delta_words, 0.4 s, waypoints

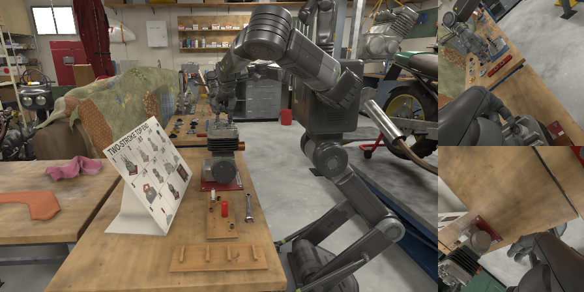R -13 235 1340, 24 0 -97, -2 100 -1, 66, tips 15 6 124, 24 87 125, 6 88 126, -10 40 66, -21 39 59. L 39 246 1033, 0 100 0, 5 0 -100, 9, tips 15 -30 124, 15 -64 126, 6 -44 74, -10 -40 66, -21 -40 59. Base. Camera 499, -1 33 94, 100 2 0

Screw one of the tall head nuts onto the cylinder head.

R right 0 tipaway 0 open 1t499499500m500500500r500500499l500500500 L up 1 ccw 31 close 1t500500500i500500500m500500500r500500500l500500500 B500500500
